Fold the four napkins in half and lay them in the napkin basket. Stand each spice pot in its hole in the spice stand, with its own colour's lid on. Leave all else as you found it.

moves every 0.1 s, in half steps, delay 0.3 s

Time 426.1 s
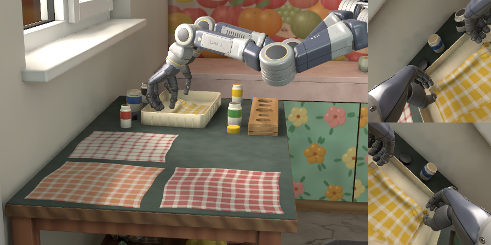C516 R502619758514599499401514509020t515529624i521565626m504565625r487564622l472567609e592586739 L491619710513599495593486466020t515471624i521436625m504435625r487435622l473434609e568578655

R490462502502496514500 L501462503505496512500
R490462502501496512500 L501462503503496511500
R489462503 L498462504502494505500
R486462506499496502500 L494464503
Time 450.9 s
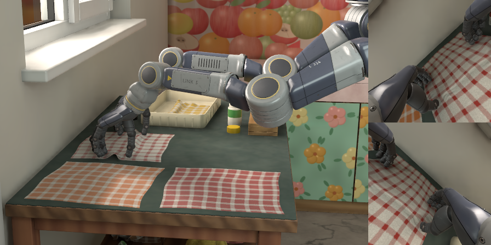C516 R467629671499600500400499502052t515513625i521580625m504580626r488581622l472583610e570587658 L461629624499600501597501474052t515487624i521420625m504419625r487419622l472418609e551584571

R503512499m500501500
hold
L503510499
Rt500501500m499501500 Lt501499500
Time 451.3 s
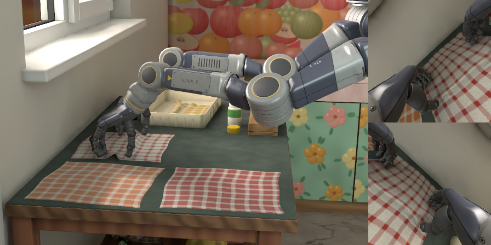C516 R467629671499600500400499502052t515513624i521580625m504580625r488581622l472583610e570586658 L461629624499600501597501474052t515487624i521420625m504419625r487419622l472418609e551583571

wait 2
R504510502m500501500 Lm500501501
L502508501
Rt500501500
R503510499m500501500
hold
Rt500503500i500498500m500498500r500497500l500499500 Lt501496500i500502500m500503500r500503500l500503500
Rt500505500i500495500m500496500r500495500l500496500 Lt500494500i500505500m500505500r500505500l500506500
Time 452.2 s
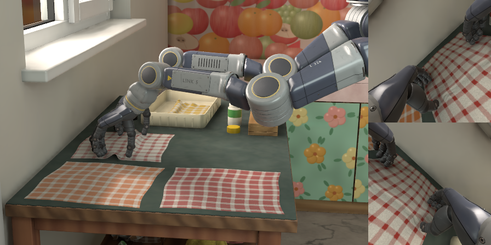C516 R467629671499600500400499502052t515513624i521580625m504580625r488581622l472583610e569586658 L461629624499600501597501474053t515488624i521420625m504420625r487419622l472418609e551583571

Rm500495500r500495500
Ri500495500m500495500r500495500l500496500 Li500505500m500505500r500505500l500506500
Ri500495500m500495500r500495500l500496500 Li500505500m500501500r500505500l500506500
Rt500505500i500495500m500495500r500495500l500496500 Lt500495500i500505500r500505500l500506500
Rt500501500i500495500m500495500r500494500l500496500 Li500505500r500505500l500506500
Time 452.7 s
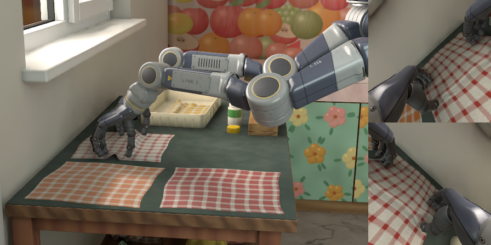C516 R467629671499600500400499502049t515513624i521577625m504578625r488576622l472580609e569586658 L461629624499600501597502474049t515487624i521424625m504421626r487423622l472423609e551583571

Ri500495500m500495500r500494500l500496500 Lt500494500i500505500r500505500l500505500
Ri500494500m500495500r500494500l500496500 L503510499i500505500r500506500l500505500
Rt500501500i500494500m500495500r500494500l500495500 Lt501493500i500505500r500506500l501505500
Ri500493499m500495500r500494500l500495500 Lt501498500i500505500r500506500l501505500
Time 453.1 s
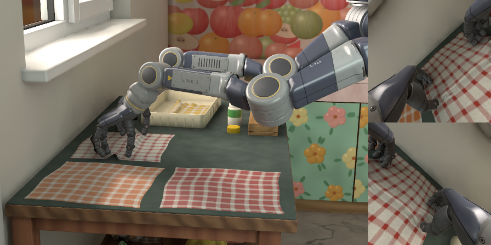C516 R467629671499600500400499502044t515513624i521573626m504572625r488571622l472575609e569586658 L461629624499600501597501474046t514486625i521429625m504421626r487429622l472430609e551583571

Ri500498499m500495500r500494500l500495500 Li500505500m500501500r500506500l500505500
Ri500498499m500495500r500494500l500495500 Li500505500r500506500l500505500
Rm500495500r500494500l500494500 Li500505500r500506500l500505500
Rm500495500r500494500l500494500 Li500505500r500506500l500505500
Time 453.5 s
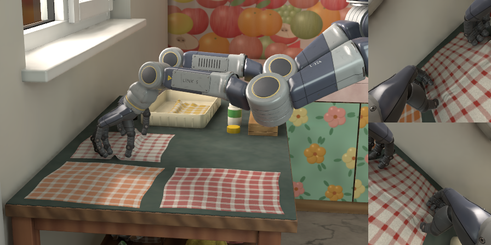C516 R467629671498600500400498502041t515512624i521571626m504566625r488563622l472570610e570587658 L461629624499600501597501474042t515485625i521435625m504420626r487436622l473436609e551583571

Rm500495500r500494500l501494500 Li500505500r500506500l500505500
Rm500495500r500494500l501494500 Li500505500r500506500l500505500
Rm500494500r500494499l500494500 Li500506500r501506500l500505500
Rt500507500m500499499r500506499l500501500 Li500507500r501506500l500505500
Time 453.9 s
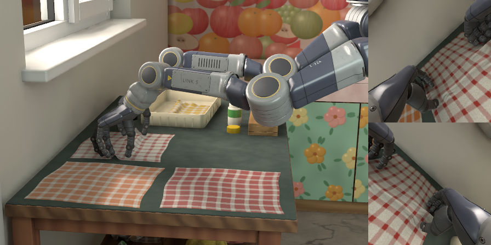C516 R467629671499600500400499502037t515513624i521569625m504560625r488556622l472563610e569586658 L461629624499600501597501474040t515486625i521441625m504421626r487444622l472442609e551583571

Rt500512499i500497499m500498498 Lt500494500r500502500
Rt501517498i500494499m501497498r500507500l500503500 L507510499498500499500t500489499i499504498m500503499r500490499l500491500
Rt501516498 Lt500484498i499507497m500505499
Rt501515498i500496500m500497500l500499500 Lt501483497i499507497m500505499r500492500l501492500
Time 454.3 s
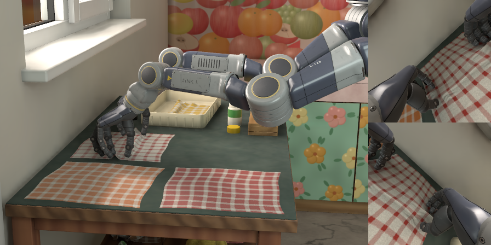C516 R467629671498600500400498502035t515513624i521569625m504557626r488550621l472557610e570587658 L460629624499600501597502474037t515485625i521445627m504422626r488451622l472448609e551583571

Rt500502500i500499501m500498501r500496500l500494500 Lm500504500
Ri500499501m500497501 L497508501t501487498i500503499m500503500r500501500l500501500
Ri500498501m500497501r500495500l500494500 Lt501490498i500503499r500502500l500502500
Ri500496500m500496500r500495500l501494499 Lt501493499m500502500r500502500
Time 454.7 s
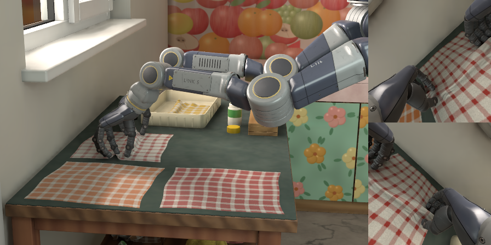C516 R468629671499600500400499502022t515521624i521563624m504555624r488557621l472560610e570587658 L461629624499600500597501474024t514478624i521452624m504426625r488442621l472440609e551584571

Ri500496500m500496500r500495500 Lt501493499i500503499r500502500l500502500
R502500501i500495500m500495500r500495500l500496500 L502500501m500502500
Ri500495500 Lt501492499i499504499r500502500l500502500
Ri500495500 Lm500502500r500502500
